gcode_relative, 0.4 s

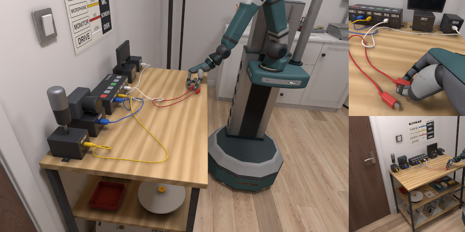R 287 -431 20, 56 -12 -82, -25 -97 -3, 0, tips 15 35 124, 16 58 125, 7 43 73. Base. Camera 1334 -423 525, -83 -7 -55, -12 99 5

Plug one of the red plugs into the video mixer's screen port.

G91 G1 X-0.7 Y0.2 Z27.6
M100 (thumb) -0.2 -4.7 1.3
M100 (index) -0.8 6.6 1.8
M100 (middle) 0.0 0.2 -2.4
